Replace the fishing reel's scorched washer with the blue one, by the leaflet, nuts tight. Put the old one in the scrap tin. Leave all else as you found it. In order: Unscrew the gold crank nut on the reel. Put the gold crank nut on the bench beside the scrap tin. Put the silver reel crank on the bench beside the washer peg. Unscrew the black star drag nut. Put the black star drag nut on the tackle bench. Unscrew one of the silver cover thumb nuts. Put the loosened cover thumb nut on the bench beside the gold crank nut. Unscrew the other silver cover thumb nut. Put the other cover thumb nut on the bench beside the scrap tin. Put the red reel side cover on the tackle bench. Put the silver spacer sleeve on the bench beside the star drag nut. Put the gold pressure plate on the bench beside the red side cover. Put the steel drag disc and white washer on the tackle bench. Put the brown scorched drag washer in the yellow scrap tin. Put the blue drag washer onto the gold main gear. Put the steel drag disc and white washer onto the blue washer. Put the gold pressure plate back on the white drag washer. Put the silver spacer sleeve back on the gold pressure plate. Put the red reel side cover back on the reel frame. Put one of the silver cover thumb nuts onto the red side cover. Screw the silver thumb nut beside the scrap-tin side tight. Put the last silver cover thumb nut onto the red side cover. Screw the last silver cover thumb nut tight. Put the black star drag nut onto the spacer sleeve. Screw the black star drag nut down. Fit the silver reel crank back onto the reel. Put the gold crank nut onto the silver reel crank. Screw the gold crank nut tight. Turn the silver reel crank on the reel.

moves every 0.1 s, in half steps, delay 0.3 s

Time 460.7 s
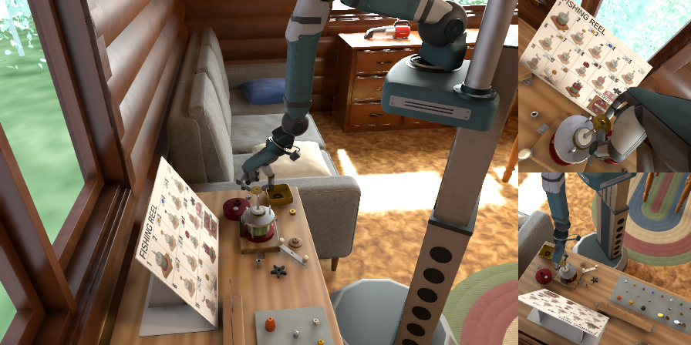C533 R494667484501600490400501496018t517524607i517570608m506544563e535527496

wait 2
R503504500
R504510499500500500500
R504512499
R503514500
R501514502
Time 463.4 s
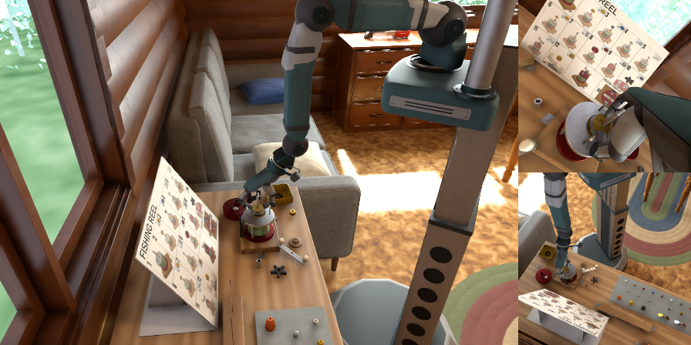C533 R494684484501599490400501495019t516524607i517570608m506544563e531544496

Rt500499500m500500506
Rm500500506
hold
Rm500500503
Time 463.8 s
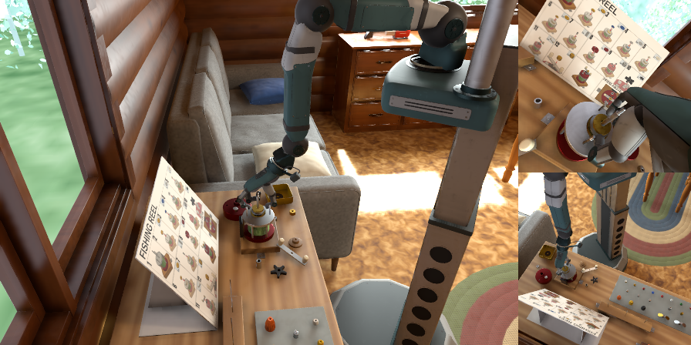C533 R494684484501600490400501495028t516518607i516576608m506544568e531544496

Ri500499500m500500502
hold
R500496500t501505500i501495500
R500480500i501495500
R500460500i500495500
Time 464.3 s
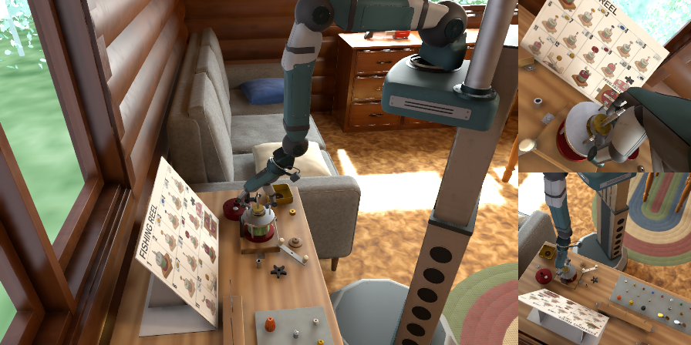C533 R494684484501600490400501496027t516518607i516576608m506544574e531544496

R501444502i501495500
R501440502
R500440500t500502500
R499442498t500503500i500499500
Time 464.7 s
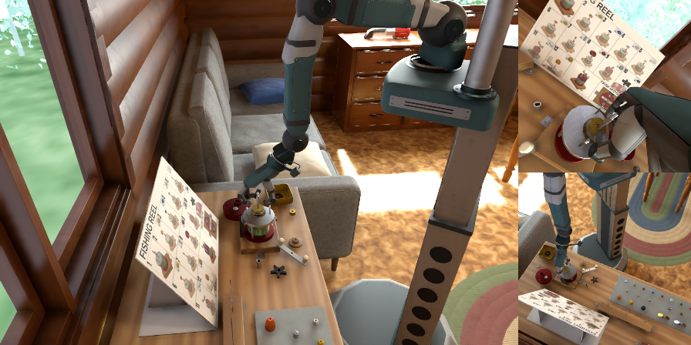C533 R494678484501600490400501496019t517523607i517570608m506544574e531540496

R498452491500498500500t500504500
R500466480500496500500t500501499i500497499m500500499
R501488459500490500500t500501499i500499500m499500500
R501506436500486500500t500503499i500496499m500500499
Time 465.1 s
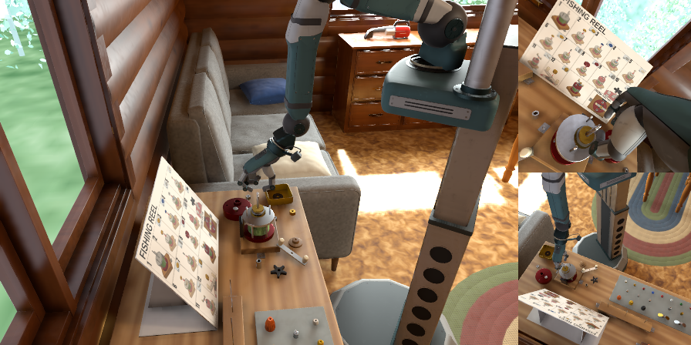C533 R494666484501600490400501495015t517525607i518567608m506544574e534528496

R501518413500482500500t500501500i500501500m500500501
R501526400500480500500
R503540406500480500500m500500501
R503556419500484500500
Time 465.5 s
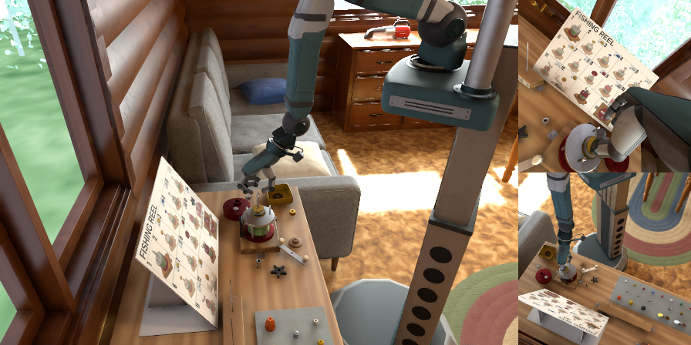C533 R494664474502600490401501488011t517528606i518565607m506544574e536525492

R503576442500488500500
R502590463
R501598482498498501500
R502596493
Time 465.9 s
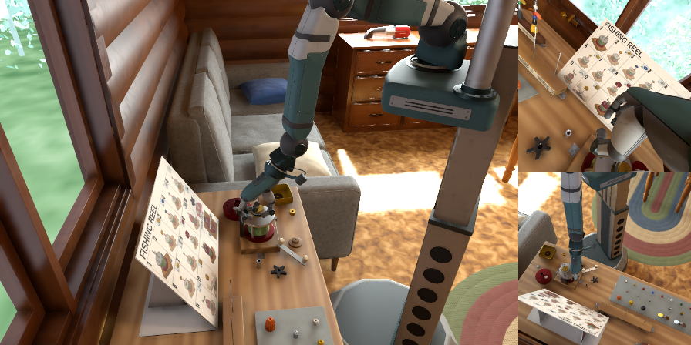C533 R494674456504600491403501475013t517528606i518567607m506544575e537534480

R503578500
R501554502
R501528502500500500500
R501510502
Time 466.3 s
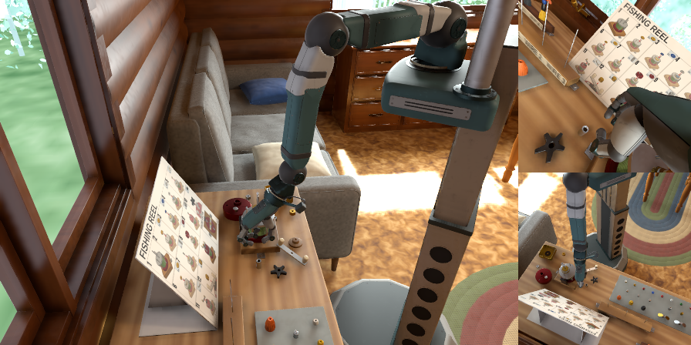C533 R495694453504599491404501473013t517527606i518567607m506544575e536553476

hold
hold
hold
hold
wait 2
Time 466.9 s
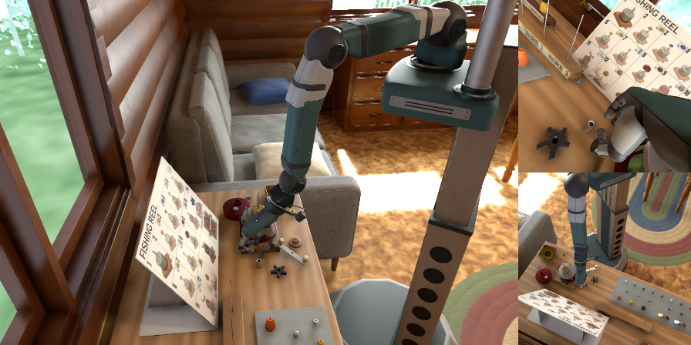C533 R495699453504599491404501473013t517527606i518567607m506544575e536560477

hold
R497520490500498500500
R498540481500496500500
R498548484
R499540493
R499524498
R500508500
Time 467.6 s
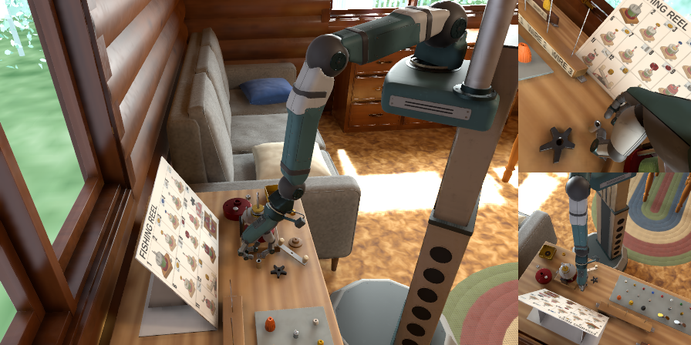C533 R495704451504599491404501471013t517527606i518567607m506544575e537565476

hold
hold
Rt500505500i500496500
hold
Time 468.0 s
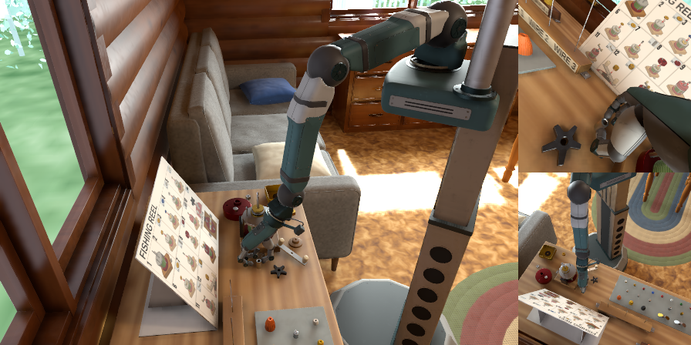C533 R494708450504599491404501471013t517527606i518567607m506544575e538570476

Ri500495500
Ri500495500
Rt500501500i500495500
Rt500502500
Rt500503500i500499500
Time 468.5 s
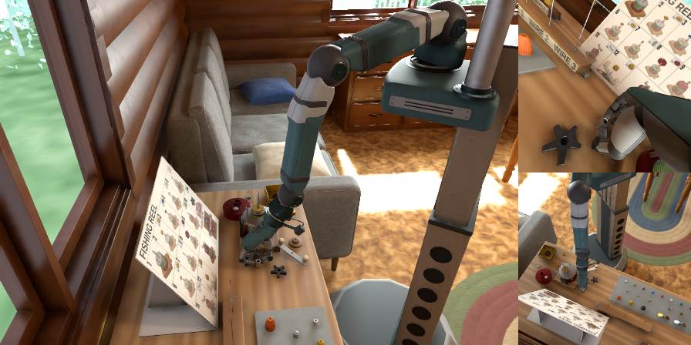C533 R494708450504599491404501471006t517532606i518563608m506543575e538570476

Rt500500499i500499499m500500499
Ri501498499m500500497
Rt501499499
Rt501501499i500498499m500500497
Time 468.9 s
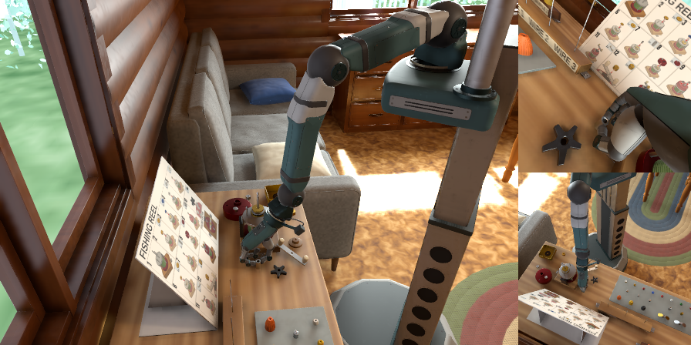C533 R494708450504599491404501471003t517534607i518559608m506543574e538570476

Rm500500497
Rm500500497
Rt500501500i500498500
R500496500
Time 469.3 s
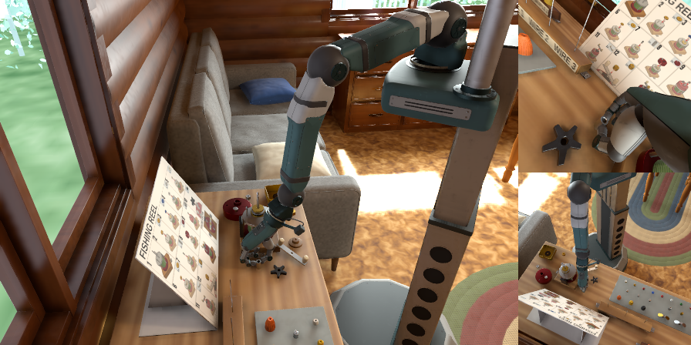C533 R494708450504599491404501471003t518533606i519558607m506544571e538570476

R500494500m500500499
R500486500t500502499i501497499
R500472500
R500450500
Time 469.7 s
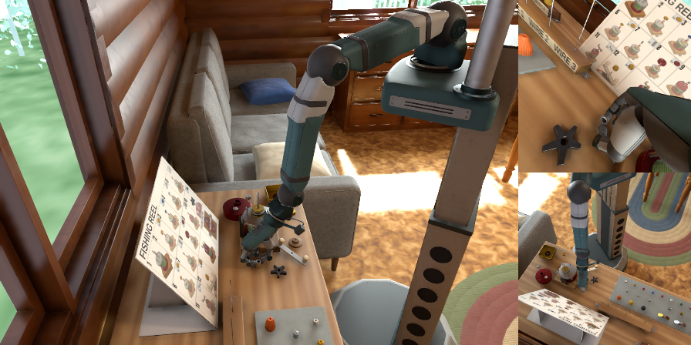C533 R494708450504599491404501471002t518533606i518558608m506544568e538570476

R501428502
R500408500
R500396500
R501392502
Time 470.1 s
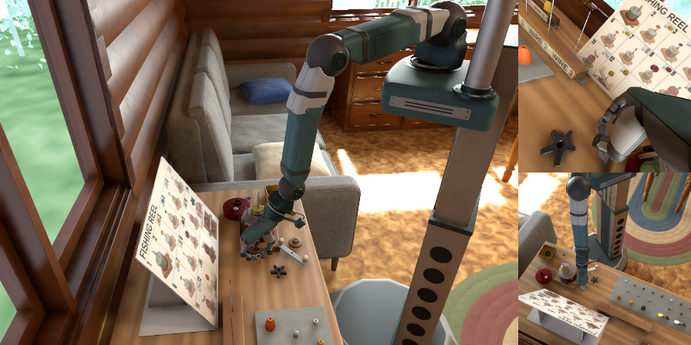C533 R494700450504599491404501471002t518534606i519558608m506544568e537564475

R499394506t500502499
R499402518500504500500t500503499i500496498m500501499
R498414537500508500500i500495498m500501498
R500434561502512499500
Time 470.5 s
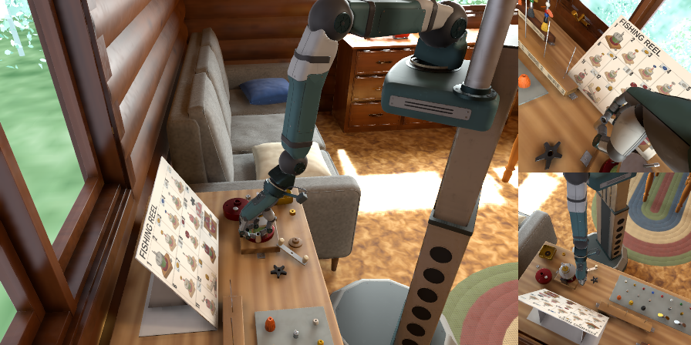C533 R494679450503599490404501471002t518534606i519558608m506544568e537544475

R500454581502516499500m500500498
R498472595502520499500t500504498
R496484602500522500500
R497494594500520500500
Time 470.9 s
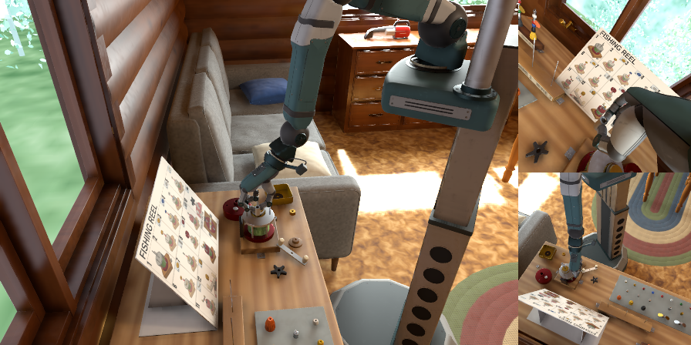C533 R494663460503599490403500477002t518533606i518557608m506545566e539526481

R498502578500516500500
R499516554502512499500
R499526531t500502499i501497498
R498518514m500500501
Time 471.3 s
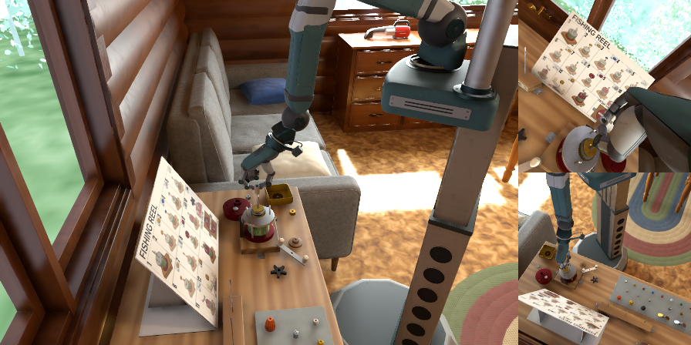C533 R494660479501599490400500492002t518534606i518557608m506544565e538521492

R501508507m500500502
hold
Rm500500502
hold
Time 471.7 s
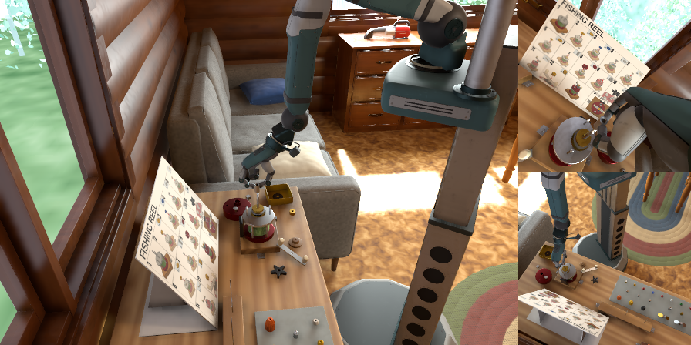C533 R494664484502600490400501496002t518534606i519558608m506544565e536524497

hold
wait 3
R500506500498502501500
R501512502
R501514502
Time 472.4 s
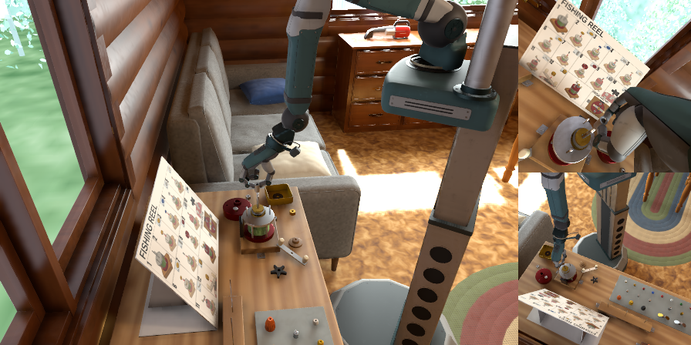C533 R494664484501600490400501496002t518534606i519558608m506544568e535525497

R501514502
R500514503
R500514503
R501514502
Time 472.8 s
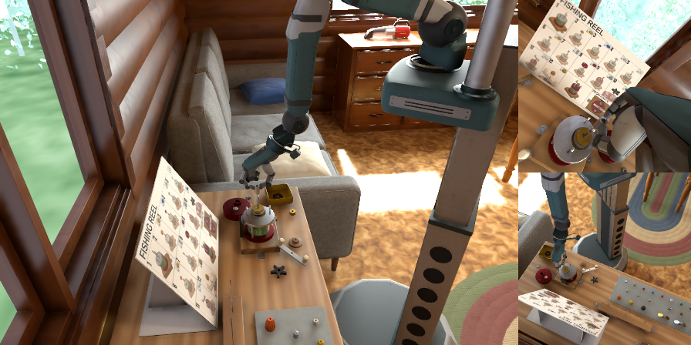C533 R494666485501599490400500496002t518534606i519558608m506544568e535526497

R500514500
R500518500
R500526500
R500536500
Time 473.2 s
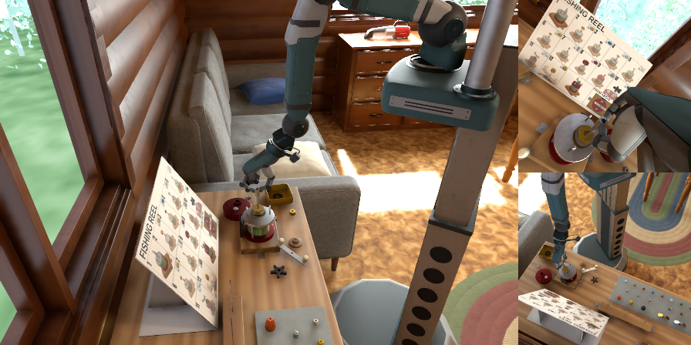C533 R494669485501599490400501497002t518534606i519558608m506544568e534529497

R500542500
R500536500
R500524500
R498510501
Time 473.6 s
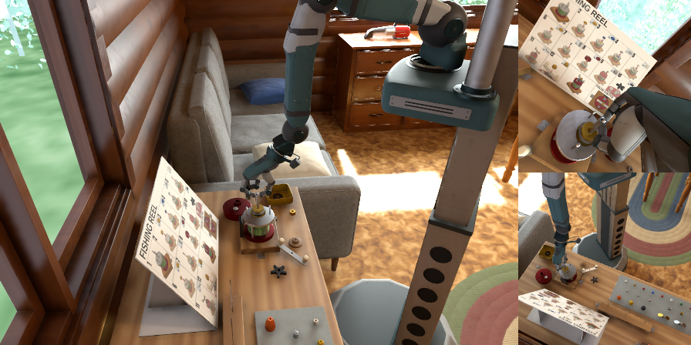C533 R494674485501599490400501497002t517533607i519557608m506544568e532534497

hold
hold
R500500500t500501499i500498499
Rt500501500i500499500
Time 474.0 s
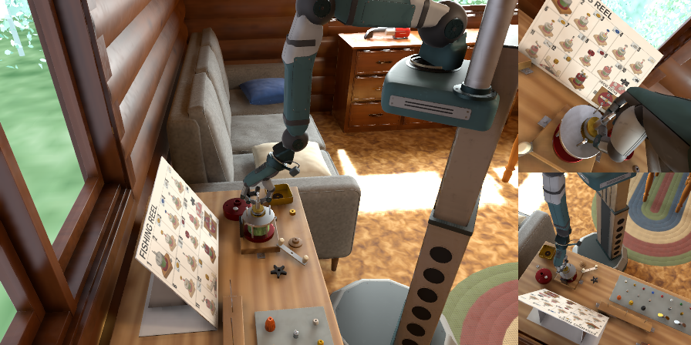C533 R494680485501599490400501497002t517533607i519557608m506544568e531540496

Rt500499500i500501500
Rt500496500i500503500
Rt500494500i500505500
Rt500490501i499510500m500499503
Rt500495500m500499505
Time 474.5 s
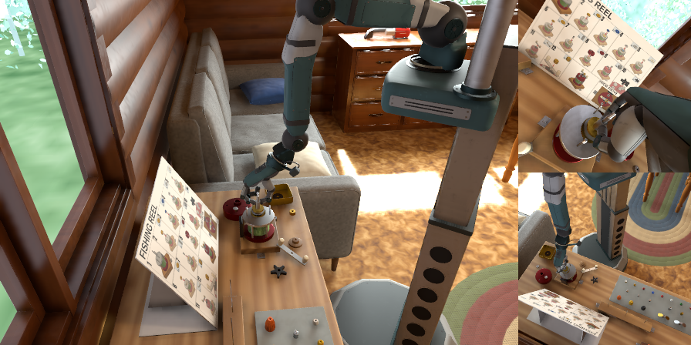C533 R494680485501599490400500497004t517533607i519558608m506544568e531540496

Ri499505500m500500505
Rt500501499
Rm500500502
hold
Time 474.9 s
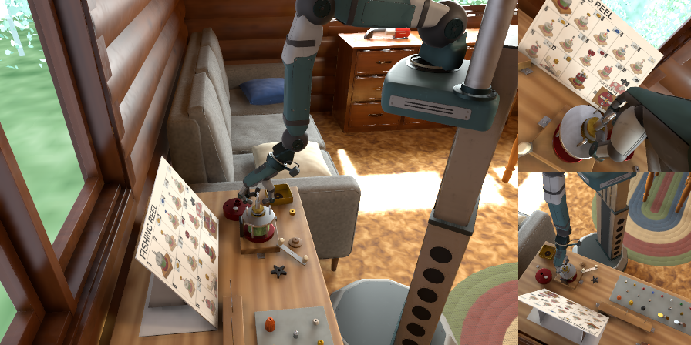C533 R494680485501599490400500497016t517524607i518568608m506543571e531540496

hold
R500482500
R500464500
R500454500
R501452502
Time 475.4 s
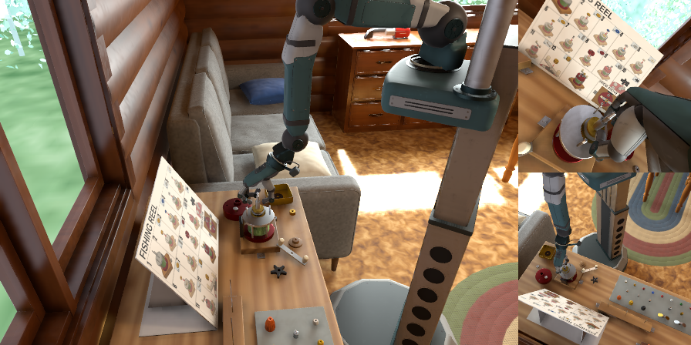C533 R494680485501599490400501497016t517525606i517568608m506543574e531540496

R500450500
R500450500
R500450500
R500450503
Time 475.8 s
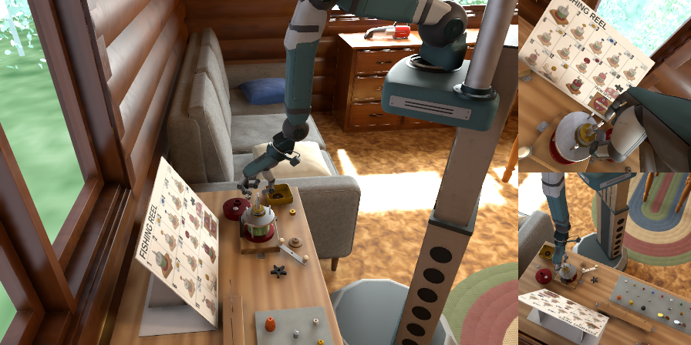C533 R494670485501599490400500497016t517525606i517568608m506543574e533532497

R496456508502502499500
R491468517
R481486538503504500500
R470504559506506501500
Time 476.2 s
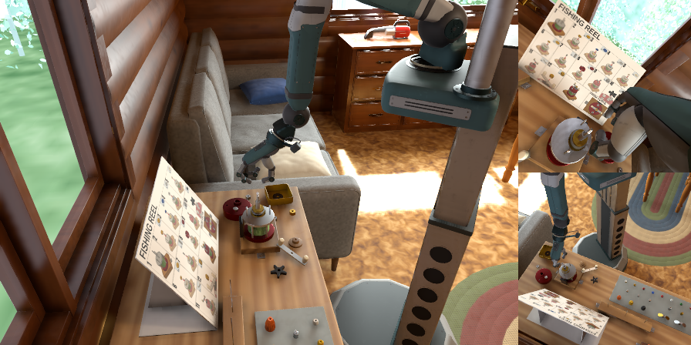C533 R494660485501599490400500497016t517525606i517568608m506543574e536522497

R460514579507510499500
R457520592507510499500
R454530594508510501500
R458544589508508501500
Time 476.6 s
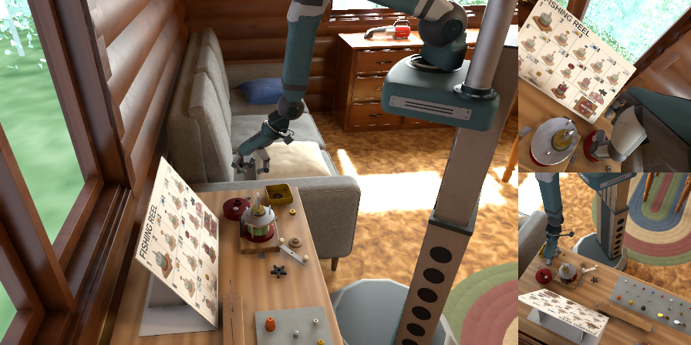C533 R489658494500600493400500500016t517525606i517568608m506543574e537519502

R464564574506506501500
R474580558506506501500
R486592537
R494594518
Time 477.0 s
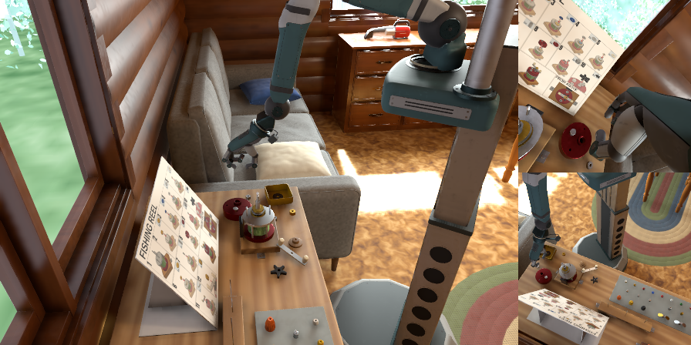C533 R480665512500600498400500507016t517525606i517568608m506543574e534526513

R499580506
R501556502
R501530502
hold
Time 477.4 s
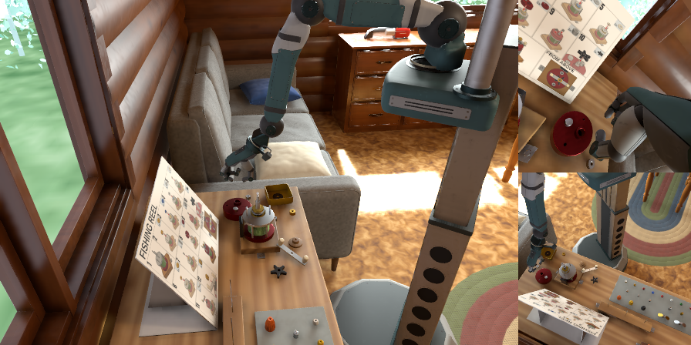C533 R477684518501600500400501509016t517525606i517568608m506543574e530544518

hold
hold
Rt500500501i499501502m500500501
Rt501494509i499509511m499501512
Rt501482517i500523517m498513534
